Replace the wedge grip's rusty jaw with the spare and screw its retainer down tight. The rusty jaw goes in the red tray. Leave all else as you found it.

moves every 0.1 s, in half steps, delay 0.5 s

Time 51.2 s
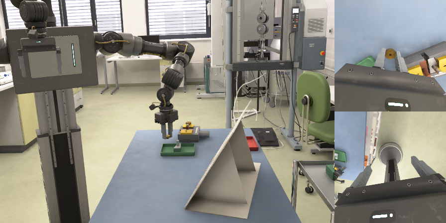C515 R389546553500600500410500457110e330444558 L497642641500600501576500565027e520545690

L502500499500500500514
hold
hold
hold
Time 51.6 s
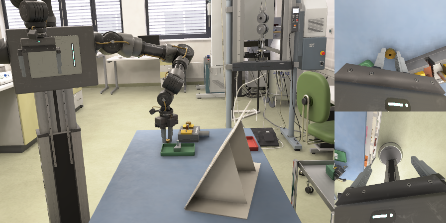C515 R388546553500600500410500457110e330444558 L496646641500600500576500565027e519548690

L498488501
L498466501
L502438499500502500500
L504412501500504500500
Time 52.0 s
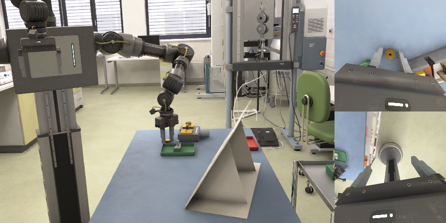C515 R389546553500600500410500457110e330444558 L497646641500600500576500565041e519548690

L511416503500512500505
L523448506500526500500
L533476507501536502510
L540492507501540502500
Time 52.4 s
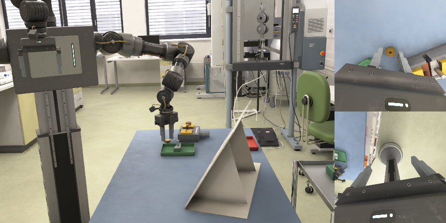C515 R389546553500600500410500457110e330444558 L497639641500600500576500565041e520543691

L540500509500540500505
L538502509500540500500
L536500510500540500505
L536498508500538500500
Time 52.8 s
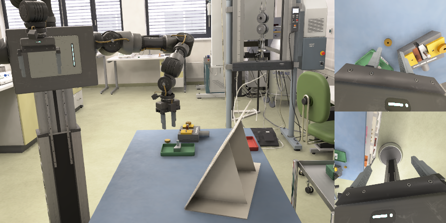C515 R388546553500600500410500457110e330444558 L500627642500600500584500555051e521533692

L535498506500538500505
L535500506500538500500
L535500506499536498503
L529500508499530498500
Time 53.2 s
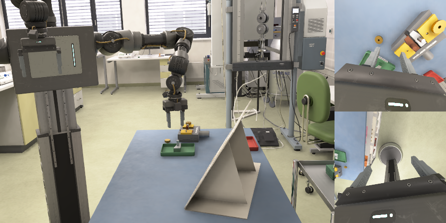C515 R389546553500600500410500457110e330444558 L509627644500600500597500525061e521525694

L523502506500524500500
L514504504500516500500
L507506502500510500500
hold
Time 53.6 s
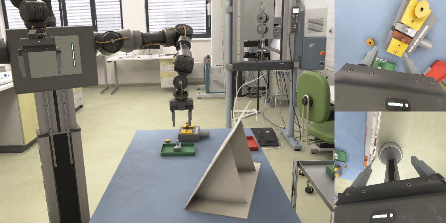C515 R389546553500600500410500457110e330444558 L517627645500600500600500498069e520522695

hold
hold
hold
hold
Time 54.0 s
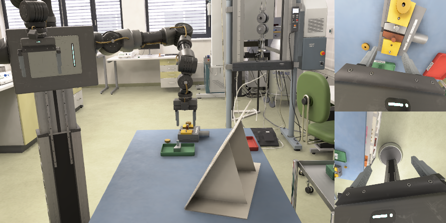C515 R389546553500600500410500457110e330444558 L520628646500600500599500485069e520521695

hold
L499500498
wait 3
L498520501
L498538501
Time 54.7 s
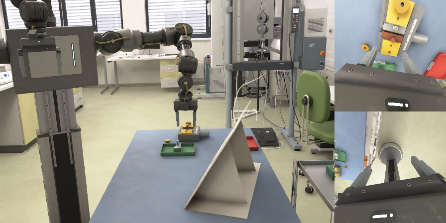C515 R389546553500600500410500457110e330444558 L520628646500600500599500484069e520522695

L500542500
L502532499
L500516500
L498504501
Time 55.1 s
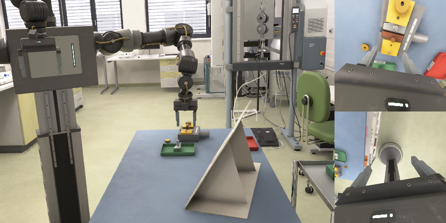C515 R389546553500600500410500457110e330444558 L520628646500600500599500484069e520522695

hold
L498500501500500500460
L500500500500500500460
L500500500500500500460
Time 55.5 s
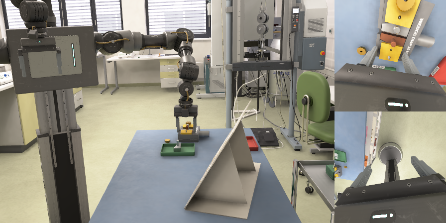C515 R389546553500600500410500457110e330444558 L520636646500600500599500484069e521528694

L500500500500500500460
L498500501500500500490
L498500501500500500490
L498498501500500500490
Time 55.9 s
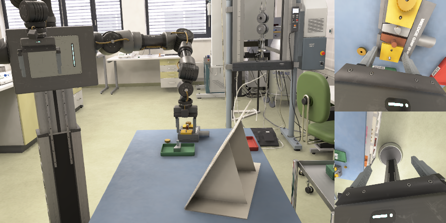C515 R388546553500600500410500457110e330444558 L520636646500600500599500484067e521528694

L500492500
L500482500
L499470498
L498466499
L500468500
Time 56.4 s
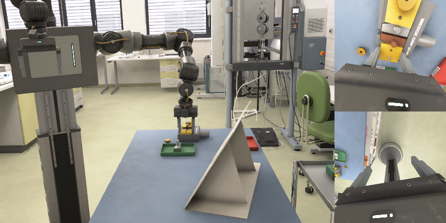C515 R389546553500600500410500457110e330444558 L520636646500600500599500484054e521528694

L500474500
hold
hold
hold
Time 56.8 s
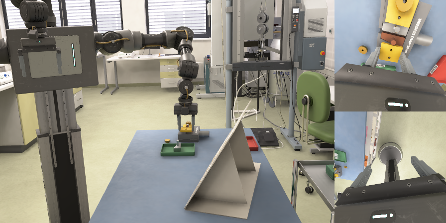C515 R389546553500600500410500457110e330444558 L520631646500600500599500484054e520525695

L498498501
hold
L507498494
L519498480
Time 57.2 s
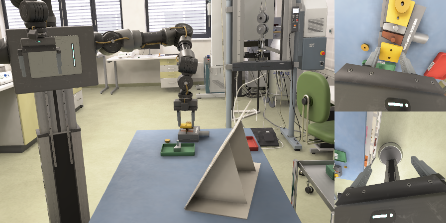C515 R389546553500600500410500457110e330444558 L520628646500600500599500484054e520522695

L535498464
L553498447
L566500434
L570500427e509588445
L564512433e510568435
L552534445e508552435
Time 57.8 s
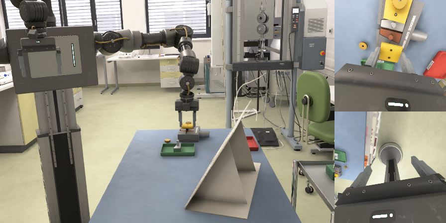C515 R388546553500600500410500457110e330444558 L523628644500600500599500484054e520524695

L535554464e504536451
L516564483e500528471
L503560497
L499550502
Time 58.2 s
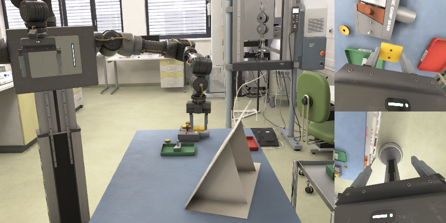C515 R389546553500600500410500457110e330444558 L537629629499600500599501485054e523543684

L501532502
L500516500
L498506499
hold
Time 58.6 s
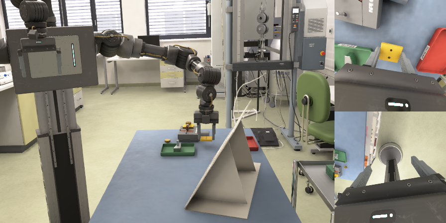C515 R389546553500600500410500457110e330444558 L542641624499600500599501484054e523550676

hold
L500500500
hold
L500502500500500500513
